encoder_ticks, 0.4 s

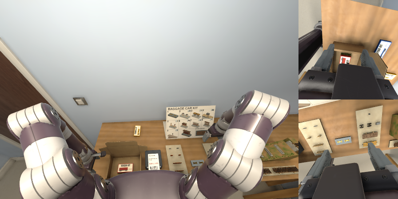R joints 43 19 27 103 0 31 -43, 323 -432 256, 0 0 -100, 0 -100 0, 94. L joints 37 16 45 122 -6 -3 58, 239 323 164, 1 0 -100, 100 -1 1, 68. Torso joints 917. Base. Camera 24 -5 917, 72 -4 -69, -6 -100 0
2536,2263,2359,3222,2048,2397,1560,94,2474,2233,2555,3435,1975,2010,2710,68,917,0,0,2048

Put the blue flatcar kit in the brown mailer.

2536,2263,2359,3222,2048,2397,1560,94,2500,2335,2374,3414,2073,2111,2583,79,917,0,0,2048
